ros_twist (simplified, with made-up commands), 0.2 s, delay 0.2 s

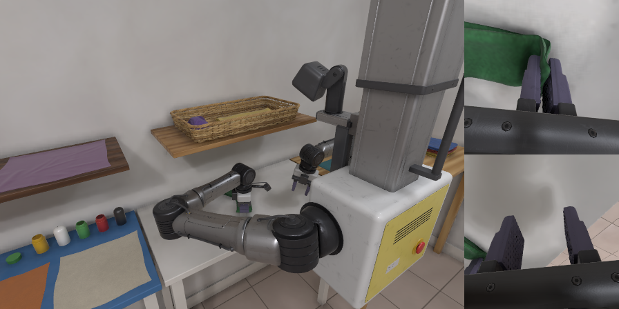R 382 -142 71, 17 8 -98, -80 -57 -19, 46. L 455 105 23, 5 -4 -100, -86 51 -7, 7. Base. Camera -268 561 664, 79 -45 -41, -51 -86 -4

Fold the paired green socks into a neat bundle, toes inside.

right_twist: {linear: {x: 0.000, y: 0.000, z: 0.000}, angular: {x: 0.00, y: 0.00, z: 0.00}}
right_gripper: {position: 0.046}
left_twist: {linear: {x: 0.109, y: -0.052, z: 0.088}, angular: {x: 0.10, y: 0.25, z: 0.46}}
left_gripper: {position: 0.008}
cmd_vel: {linear: {x: 0.000, y: 0.000}, angular: {z: 0.00}}
